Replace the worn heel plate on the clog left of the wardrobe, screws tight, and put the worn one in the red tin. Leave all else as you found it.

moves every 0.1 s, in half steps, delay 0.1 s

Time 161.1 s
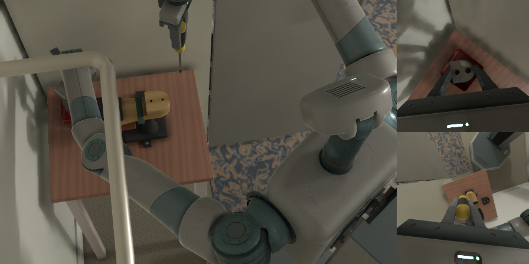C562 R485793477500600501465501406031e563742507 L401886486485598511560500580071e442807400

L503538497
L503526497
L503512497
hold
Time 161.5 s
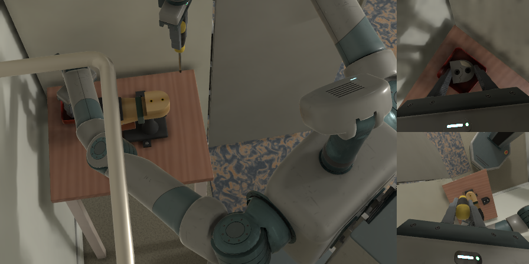C562 R485793477500600501465501406031e563742507 L401892486485598511560500580071e444809401

hold
hold
L501498496499500502510
L501498496499500502506
hold
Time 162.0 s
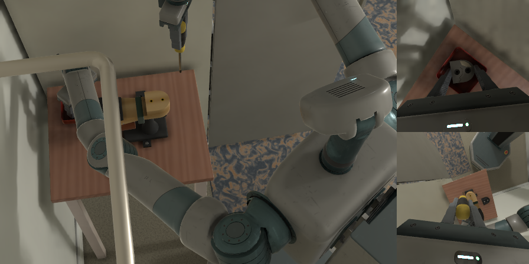C562 R485793477500600501465501406031e563742507 L401892486485598511560500580077e445810401

hold
L503492497
L503482497
L503466497
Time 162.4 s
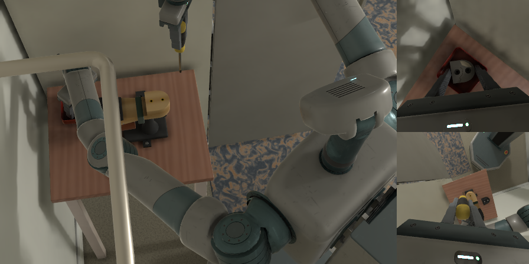C562 R485793477500600501465501406031e563742507 L401892486484598511560501580077e445810402

L503448497
L505434493503504499500
L506422489505512498500
L505410481510524497500e448488444
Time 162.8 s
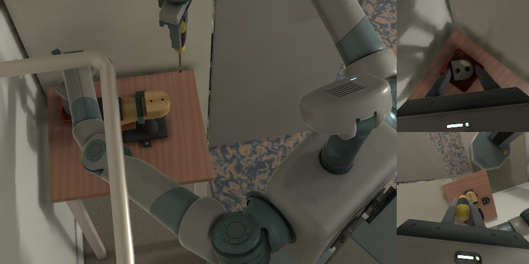C562 R485793477500600501465501406031e563742507 L401885486484598512561500579077e442808399

L509402476512536496500
L512398468514544497504
L516398461517548495500
L519402456518548496500
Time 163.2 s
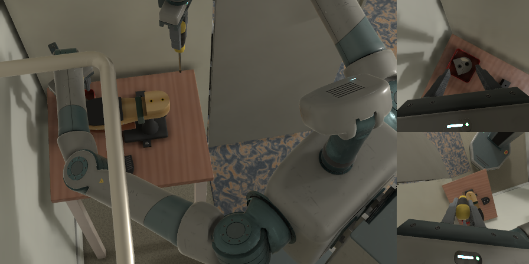C562 R485793477500600501465501406031e563742507 L402870483489597521574495567081e432806388

L525406450518550496500
L529414445517550495500
L533420440517550495500
L539430435517550495500
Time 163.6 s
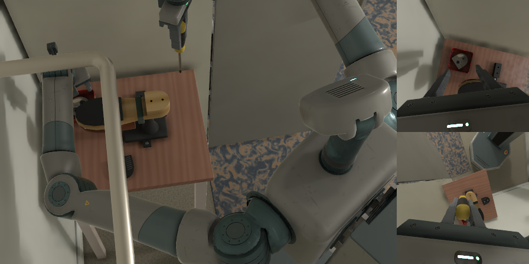C562 R485793477500600501465501406031e563743507 L405856475497595532589488544081e423804372

L543438431517550495500
L547448426517550494500
L550458423517550494500
L553468421517550494500
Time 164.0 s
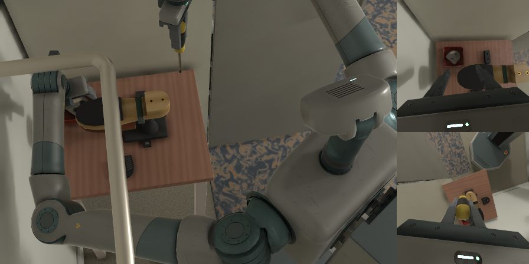C562 R485793477500600501465501406031e563743507 L411846464509591540597483517081e418803357

L555478420517550495500
L555490420517550495500
L557502421517550495500
L556514423517550494500
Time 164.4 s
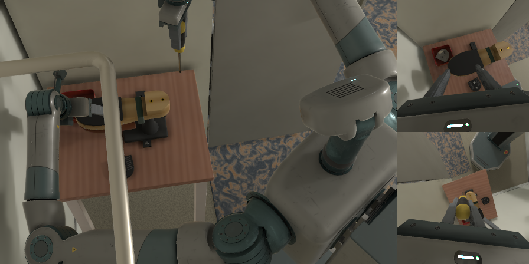C562 R485793477500600501465501406031e563743507 L420843452522587544598481489081e416805342

L557524427517550494500
L555536433517550495500
L552544440518550496500
L551554449518550496500
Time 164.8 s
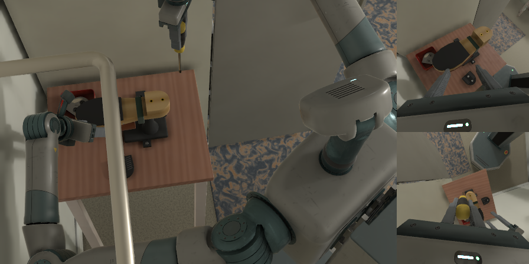C562 R485793477500600501465501406031e563743507 L428847440536582544590481461081e417808329

L546560455517550495500
L542568462517550495500
L536572471517550495500
L534576478518550496500
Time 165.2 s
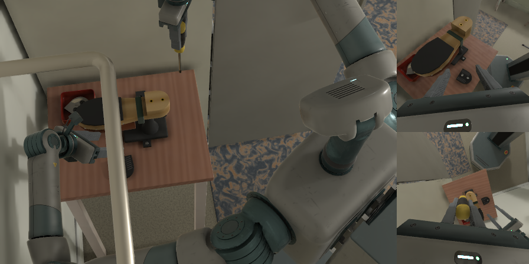C562 R485793477500600501465501406031e563743507 L435857433550577540576484436081e420814324

L531578486518550496500
L525580490518550498500
L523580496516550497500
L519578501516548497500
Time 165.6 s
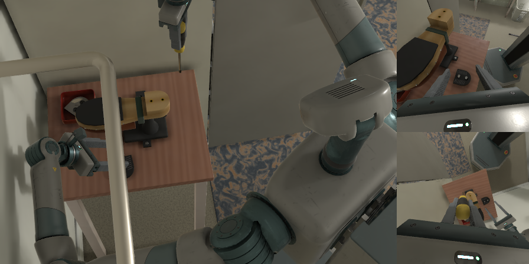C562 R485793477500600501465501406031e563743507 L439870431561572532555490417081e423821327

L516576504516548497500
L513568505516542497500
L511552504513534499500
L508536503508522501500
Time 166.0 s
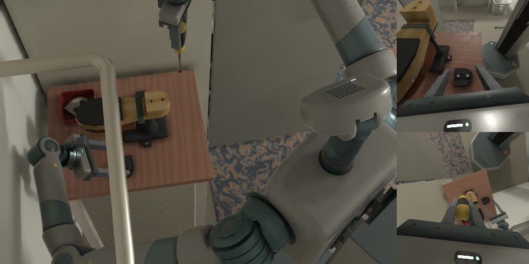C562 R485793477500600501465501406031e563743507 L441882432570568522532497405081e426827337

L504522501
L503514499
L503508499
hold
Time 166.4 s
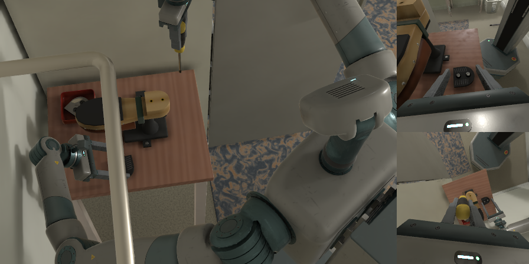C562 R485793477500600501465501406031e563743507 L441886432571568519525500403081e427829341

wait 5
L502498501
hold
hold
L502498501
hold
hold
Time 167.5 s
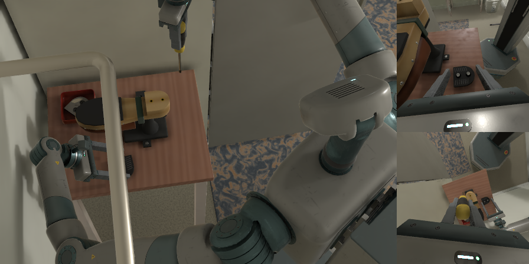C562 R485793477500600501465501406031e563743507 L441887432571568519525500403081e427829342

L503504499
L503510499
L503518499
L503522499
L503520499
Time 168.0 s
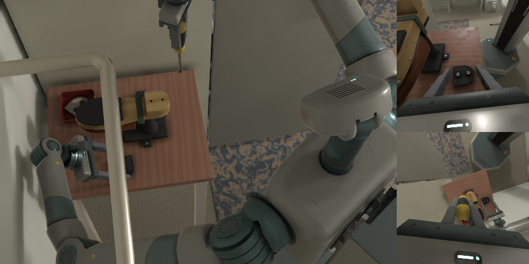C562 R485793477500600501465501406031e563743507 L441888432571568519526500403081e428830342

L503516499
L502510501500500500500
hold
hold
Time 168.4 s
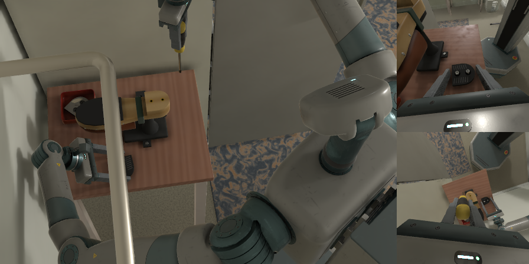C562 R485793477500600501465501406031e563743507 L441892432571568519525500403081e429831343

L501498498500500500484
hold
hold
hold
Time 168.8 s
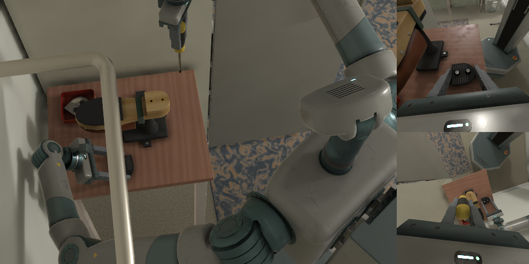C562 R485793477500600501465501406031e563743507 L441892432571568518525500403071e429831343

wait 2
L503488499500500500490
L504478500
L504462500500498500500
L508448501500494500500
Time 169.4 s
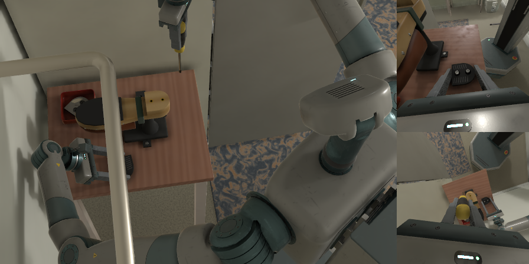C562 R485793477500600501465501406031e563743507 L441891432571568518525500403071e428831343

L516432502500480500500
L527420502500468500500
L533412502500458500500
L537408503503452499500
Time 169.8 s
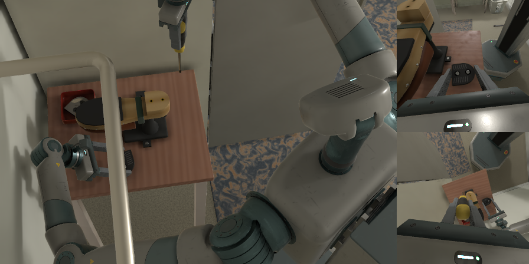C562 R485793477500600501465501406031e563743507 L443882432569568524533500406071e427828336

L540408506503450499500
L539408510501450496500
L539408515501452498500
L538408518501452498500
